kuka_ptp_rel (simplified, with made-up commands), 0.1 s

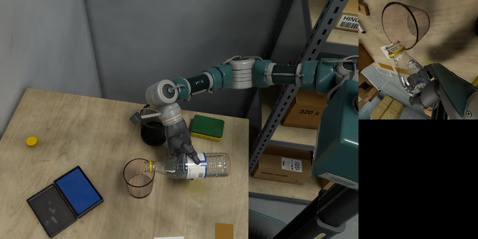R joints 63 8 -60 77 -67 95 -82, 401 185 1229, -84 54 5, 3 13 -99, 58, tips 16 13 124, 21 85 125, 4 88 125, -13 88 121, -28 82 109. Torso joints 888. Camera 349 609 2059, 14 -55 -82, -94 -35 7

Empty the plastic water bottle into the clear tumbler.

PTP_REL {A1 0.47, A2 0.18, A3 -0.74, A4 -0.20, A5 0.99, A6 -0.36, A7 0.38}
GRIP(42.9)
